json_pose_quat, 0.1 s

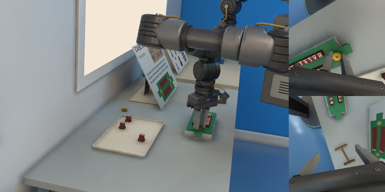R 440 -200 252, 0 0 -100, 93 37 0, 104. L 349 128 48, 0 0 -100, 29 96 0, 24. Camera -222 1287 561, 55 -77 -31, -80 -60 7
{"right": {"position": [0.440, -0.200, 0.252], "rotation": [0.000, 0.559, 0.829, 0.002], "gripper": 0.104}, "left": {"position": [0.349, 0.128, 0.048], "rotation": [0.001, -0.145, -0.989, -0.002], "gripper": 0.024}}

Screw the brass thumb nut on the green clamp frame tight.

{"right": {"position": [0.439, -0.200, 0.252], "rotation": [0.001, 0.559, 0.829, 0.002]}, "left": {"rotation": [0.003, 0.053, -0.999, 0.001], "gripper": 0.039}}
